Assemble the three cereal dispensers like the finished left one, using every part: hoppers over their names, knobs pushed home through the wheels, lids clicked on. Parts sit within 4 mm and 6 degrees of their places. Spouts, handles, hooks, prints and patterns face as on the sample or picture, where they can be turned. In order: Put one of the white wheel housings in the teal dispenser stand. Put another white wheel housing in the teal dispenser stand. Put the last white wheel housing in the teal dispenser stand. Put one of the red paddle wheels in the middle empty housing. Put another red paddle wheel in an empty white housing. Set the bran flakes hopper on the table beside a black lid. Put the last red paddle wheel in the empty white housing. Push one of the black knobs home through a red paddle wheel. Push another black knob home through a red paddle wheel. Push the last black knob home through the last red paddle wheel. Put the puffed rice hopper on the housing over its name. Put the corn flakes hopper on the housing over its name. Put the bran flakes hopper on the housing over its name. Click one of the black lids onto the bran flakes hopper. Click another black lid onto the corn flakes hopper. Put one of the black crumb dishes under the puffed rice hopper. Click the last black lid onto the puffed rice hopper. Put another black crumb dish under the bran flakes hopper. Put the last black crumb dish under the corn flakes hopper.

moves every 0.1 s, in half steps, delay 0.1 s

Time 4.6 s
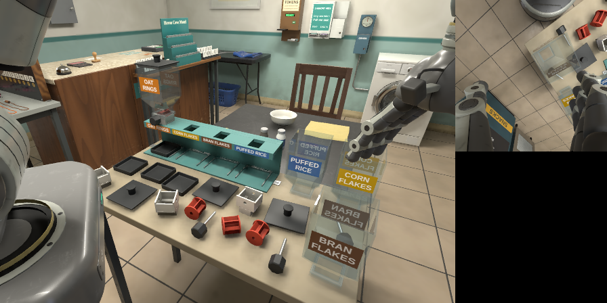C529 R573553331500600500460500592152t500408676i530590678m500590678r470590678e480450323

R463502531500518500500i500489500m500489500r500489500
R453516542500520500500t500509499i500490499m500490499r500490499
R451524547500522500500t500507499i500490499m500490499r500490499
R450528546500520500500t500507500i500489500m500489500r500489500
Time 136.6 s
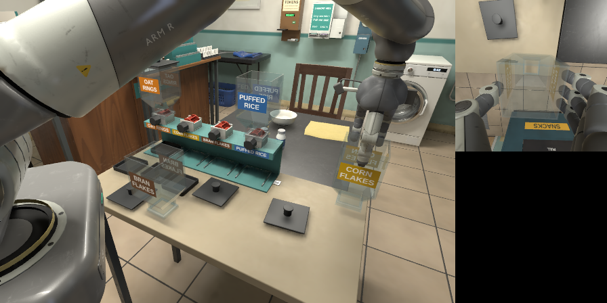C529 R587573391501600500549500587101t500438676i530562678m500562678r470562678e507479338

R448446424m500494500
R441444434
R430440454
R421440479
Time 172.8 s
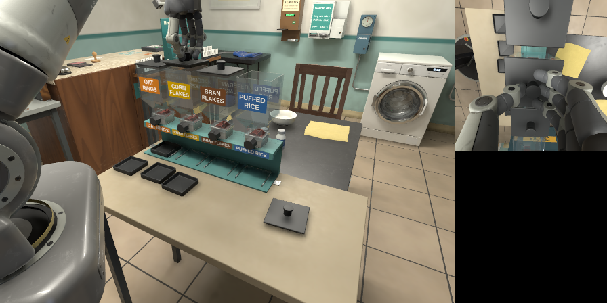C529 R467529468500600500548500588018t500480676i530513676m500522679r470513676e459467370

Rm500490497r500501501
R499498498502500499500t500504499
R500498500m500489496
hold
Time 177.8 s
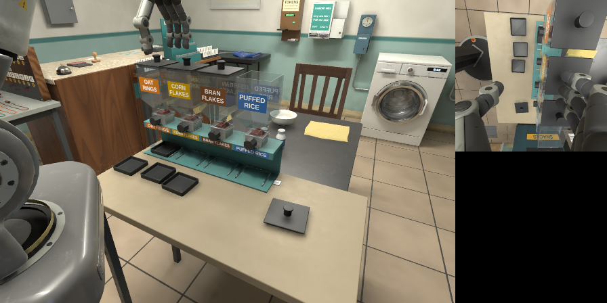C529 R453520444501600502548498588102t500436676i530562678m500562678r470562678e453447344

R450570460
R458586479
R462594492
R463596496498498501500
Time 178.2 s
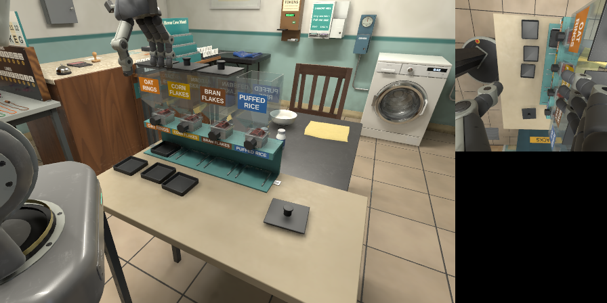C529 R442534435501600502547498588103t500435676i530562678m500562678r470563678e449443338

R469596498
R472596501
R477594503501500502500
R483592505
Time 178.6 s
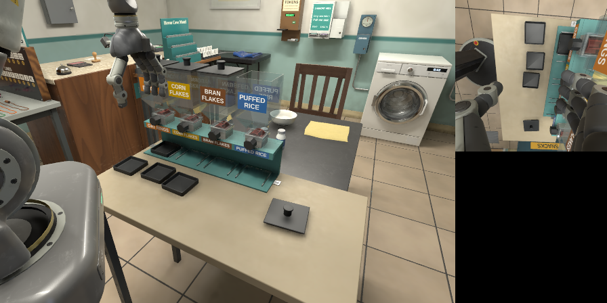C529 R435556434501600500546499589104t500435676i530562678m500562678r470563678e450446345

R492590506
R495588509
R498586512e519538549
R503586512e519540549
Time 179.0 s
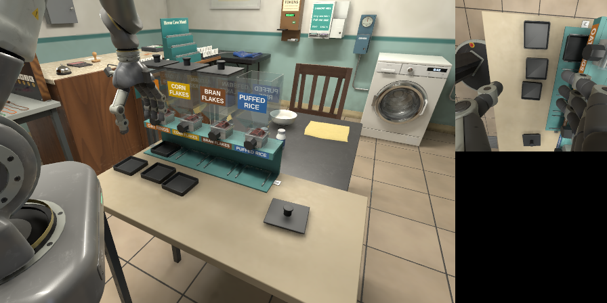C529 R432576436500600500546500589104t500435676i530562678m500562678r470563678e452453356

R507584512e511540545
R508582514500498500500
R508580514
R508580514
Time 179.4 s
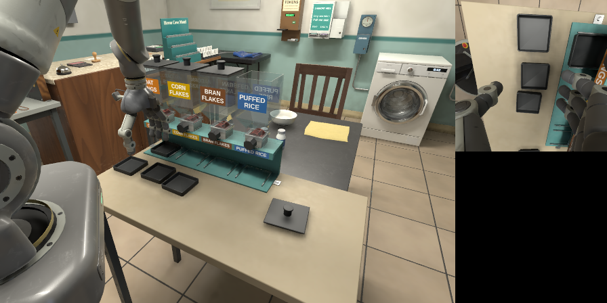C529 R433595439500600499546500589104t500435676i530562678m500562678r470563678e455463367

R507564510
R505546507
R502524504
hold
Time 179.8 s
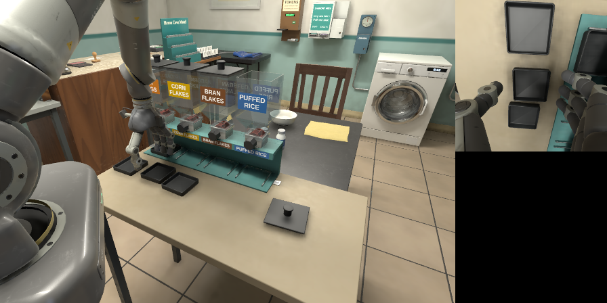C529 R435610441500600499546501589104t500435676i530562678m500562678r470563678e456472374

hold
R502498499
hold
hold
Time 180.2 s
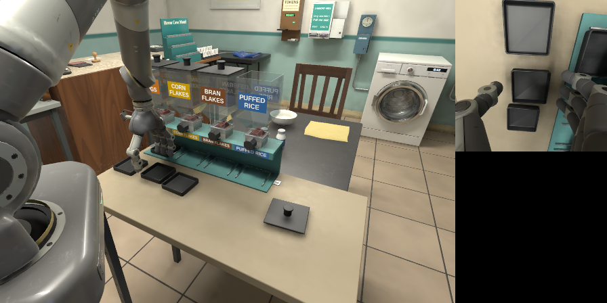C529 R435611442500600500546500589104t500435676i530562678m500562678r470563678e456472375

R500512500
R497526499
R497536499
R498538501
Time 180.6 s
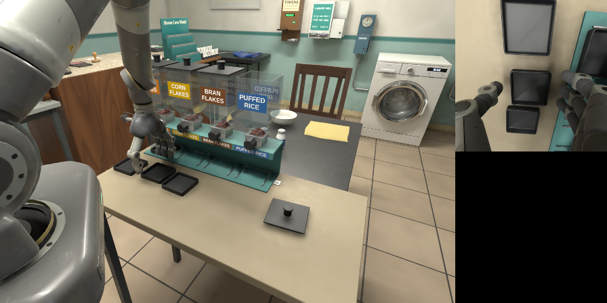C529 R435614442500600500546500589104t500435676i530562678m500562678r470563678e456474376

R500534500
R501528497
R499514498
hold
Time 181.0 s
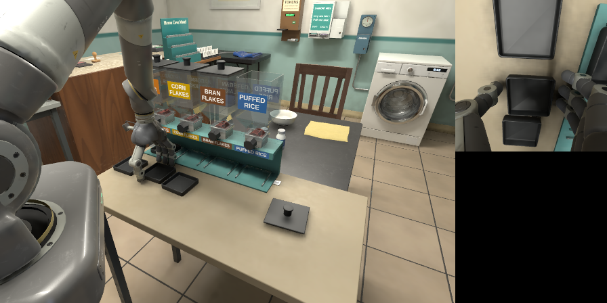C529 R435621442500600500546500589104t500435676i530562678m500562678r470563678e456478380

R500500500
Rt500506500i500496500m500496500r500497500
Rt500512500i500489500m500489500r500489500
Rt500511500i500489500m500489500r500489500
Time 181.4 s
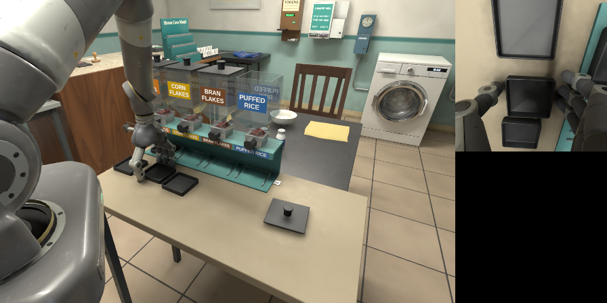C529 R435622442500600500546500589100t500438676i530560678m500561678r470561678e456478380

Rt500502500i500499500m500499500r500499500
Rt500512499i500496500m500496500r500497500
Rt500525497i500490500m500490500r500490500
Rt500532495i500485499m500484499r500485499
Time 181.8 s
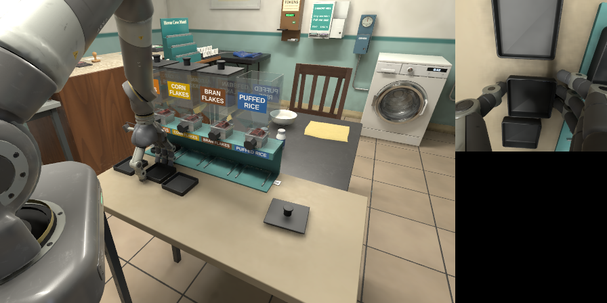C529 R435622442500600500546500589086t500446676i530553678m500556678r470555678e456478380

Rt500524496i500490499m500485499
Rt500524496i500492499m500482499r500483499
Rt500517498i500501500m500485499r500486499
Rt500511499i500505500m500488499r500489499
R499498498t500506500i500508501m500491500r500492500
R499482498t500504500m500492500r500493500
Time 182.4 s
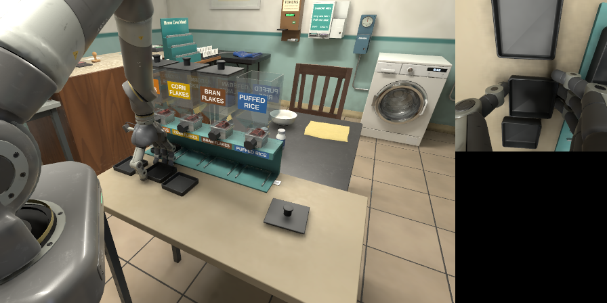C529 R435622442500600500546500589084t500449676i530545677m500557678r470556678e456478380

R498458496500496500500t500503500m500493500r500494500
R491432484502482499500i500502500m500490500r500492500
R488418472502468499500t500507500i500500499m500489500r500491500
R500424465502460499500t500511499i500498499m500489499r500490499
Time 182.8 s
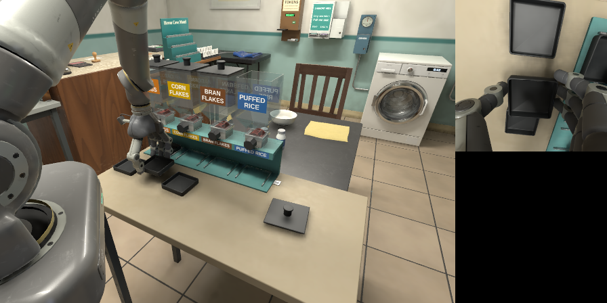C529 R433611439500600501537499593085t500446676i530549678m500555678r470555678e456472375

R520442465499458498500t500512499i500498500
R543468468499458498500i500499500
R564488470499458498500m500491500r500492500
R579504470499456498500t500511499i500501500r500493500e555496470
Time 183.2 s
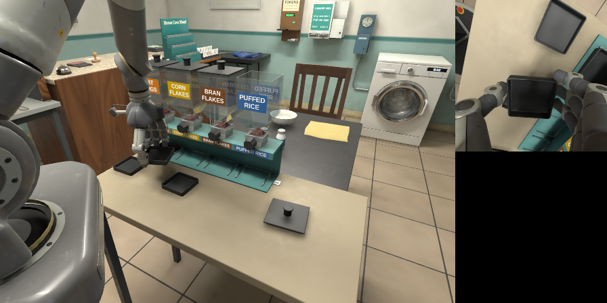C529 R439600432501600502505498600085t500446676i530547678m500554678r470554678e459462364

R590514470502456499500t500510499
R597520472501458497500m500491500
R597522472501460497500t500509499
R597522472501458497500
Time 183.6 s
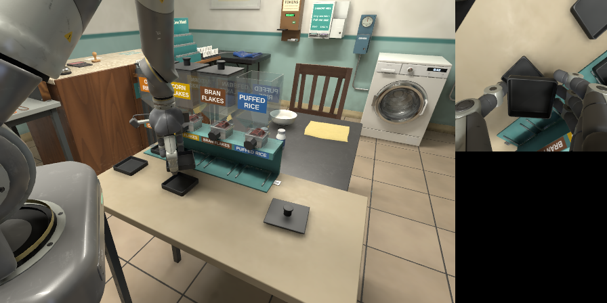C529 R459603425502600504472497596085t500446676i530548678m500555678r470554678e471462357

R598522471500458496500
R598522471500458496500
R597522472500458496500m500492500r500493500
R597520473500458496500
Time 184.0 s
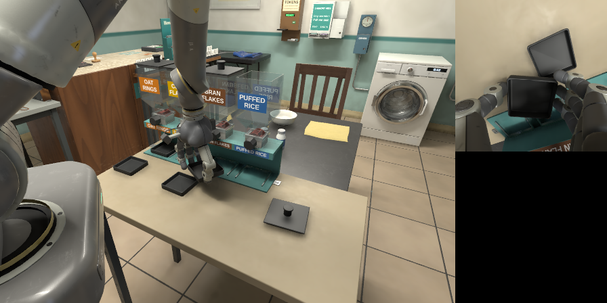C529 R481608419503600505442497582085t500446676i530548678m500555678r470554678e484465351

R595522472500458496500
R590524472500460496500
R583526475500462496500
R560524483500470496500
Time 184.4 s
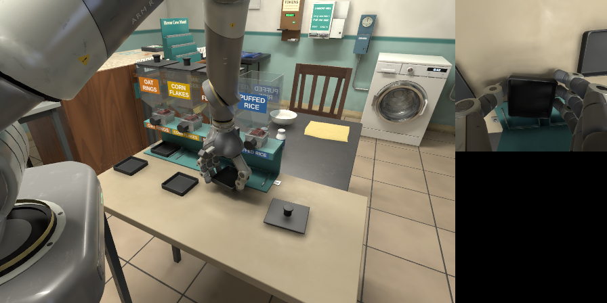C529 R502614412503600506419499559085t500446676i530548678m500555678r470554678e496470343

R535522489501480497500
R516512497501490497500
R506504499
R500500500
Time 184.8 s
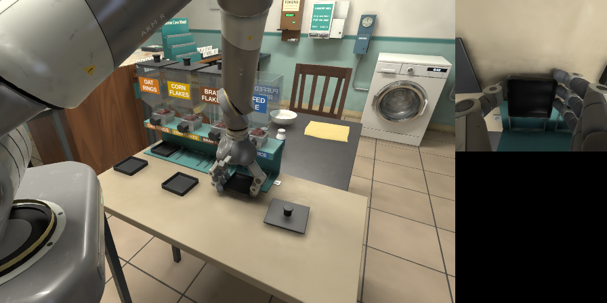C529 R509618410504600507412500548085t500446676i530548678m500555678r470554678e501474341

hold
hold
hold
R505506502500498500500
R511512506500494500500
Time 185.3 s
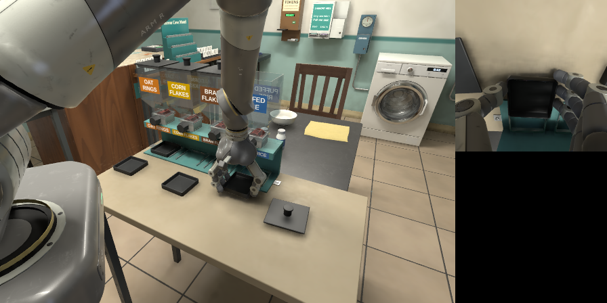C529 R509618411504600507412500548085t500446676i530548678m500555678r470554678e501474341

R512516508
R508514508
R502508504
hold
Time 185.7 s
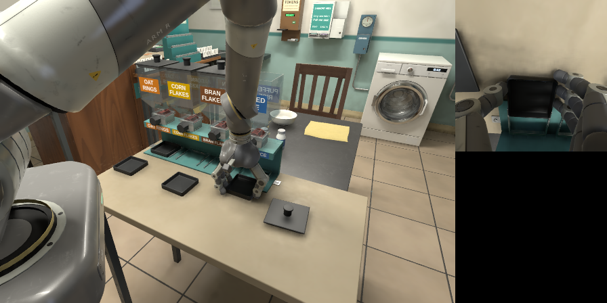C529 R511621412504600507411500546085t500446676i530548678m500555678r470554678e503477342

R500500500
hold
Rt500506500m500494500r500495500
Rt500502500m500498500r500498500
Rt500499500i500501500m500501500r500501500
Rt500498500i500502500m500502500r500502500
Rt500497500i500504500m500503500r500503500
Rt500496500i500506500m500504500r500504500
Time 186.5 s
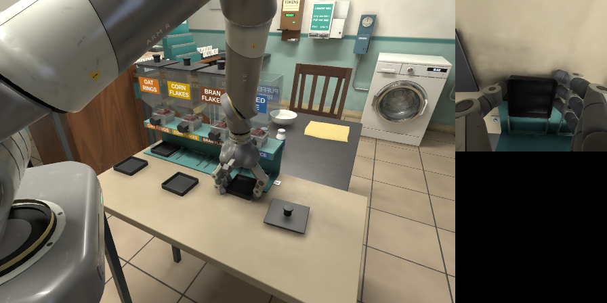C529 R511621412504600507411500546089t500444676i530548678m500557678r470556678e503477342

Rt500493500i500513500m500506500r500506500
Ri500514500m500503500r500503500
Rt500496500i500512500m500501500
Ri500506500m500499500
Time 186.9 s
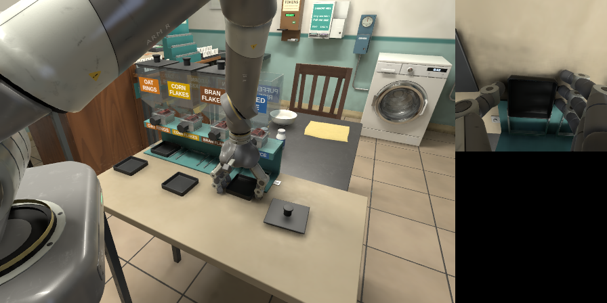C529 R511621412504600507411500546099t500439676i530561678m500561678r470560678e503477342

R500498500t500497500i500501500m500501500r500502500
R500482500i500499500
R499466498501502502500i500498500
R495464489501520502500e493476479
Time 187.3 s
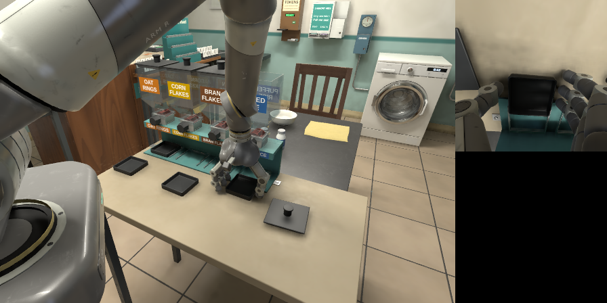C529 R511618412504600508411500546102t500436676i530564678m500562678r470562678e502477342

R489474479500542504500
R486486473498556505500
R483496470498562505500
R483500470498564505500
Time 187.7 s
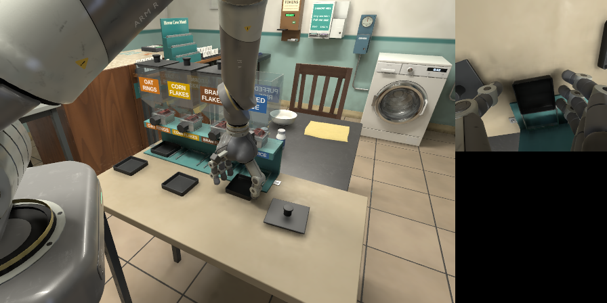C529 R509614407503600506432498573103t500436676i530563678m500562678r470562678e499471339

R484502468498564505500
R482500469498564505500
R483500470498564505500
R482502469497562503500
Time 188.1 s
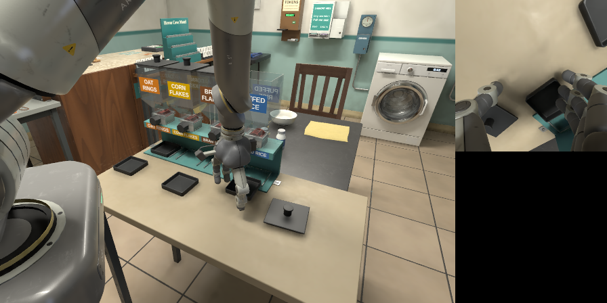C529 R505614400502600504475497597103t500436676i530563678m500562678r470562678e494466339

R485502470497562503500
R483500470497564503500
R483502470497562503500
R486514473498552501500
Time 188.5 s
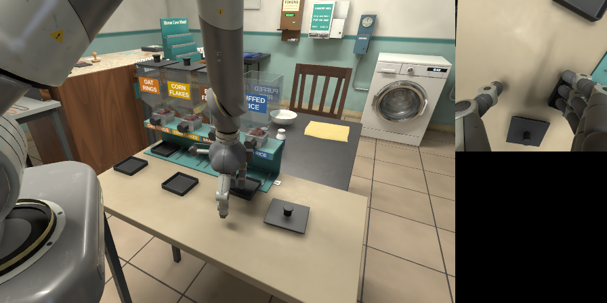C529 R501614394500600501524499597103t500436676i530563678m500562678r470562678e489462341

R489526481498542501500
R499528498498524501500
R509526516
R515514530
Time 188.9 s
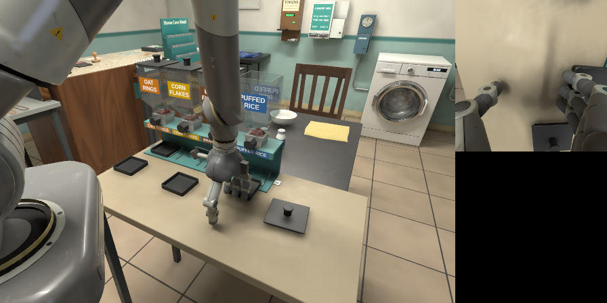C529 R499619391500600500549500587103t500436676i530563678m500562678r470562678e487463345

R520504537
R522498541
R523498543
R520498541
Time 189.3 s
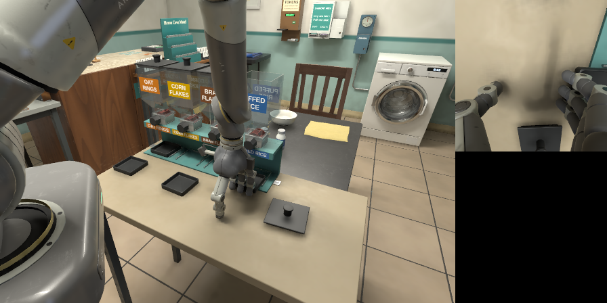C529 R504620400500600500548500588103t500436676i530563678m500562678r470562678e490468348

R518498538
R515498530
R513500520
R506500508
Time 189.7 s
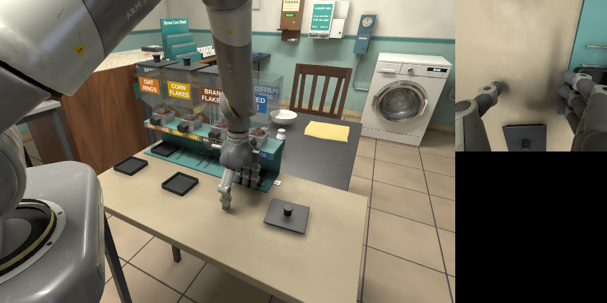C529 R508620407500600500548500588103t500436676i530563678m500562678r470562678e491471351

hold
hold
R494490487
R489480474t500505500i500495500m500496500r500496500
R482474462500498500500t500513500i500487500m500488500r500488500
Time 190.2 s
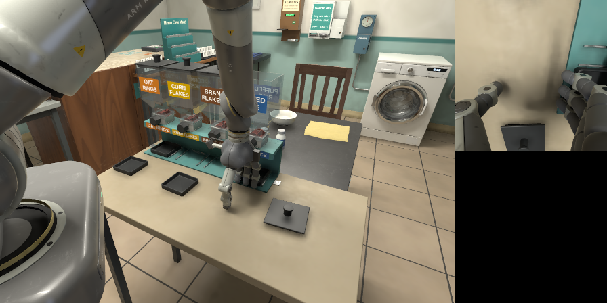C529 R508619407500600500548500588103t500436676i530562678m500562678r470562678e491471350

R485474456500496500500t500512500e493468464
R507476460500496500500t500509500i500488500m500488500r500488500
R531480465501496502500t500505500i500488500m500488500r500488500
R547484473499496503500t500504500i500488500m500488500r500488500
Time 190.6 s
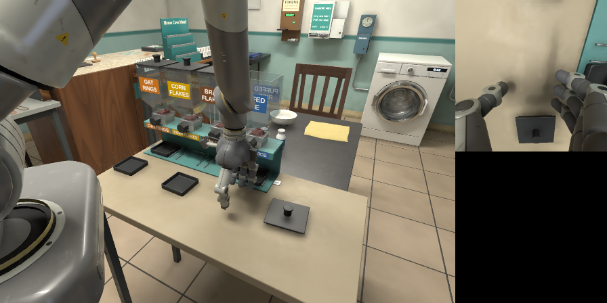C529 R506614398501600501546499589080t500446676i530550678m500550678r470550678e489464343

R551486478498496501500t500508500i500488500m500488500r500488500
R553486482t500511500i500488500m500488500r500488500
R554486483500498500500t500512500i500495500m500495500r500495500
R555488485500496500500t500512500i500495500m500494500r500494500
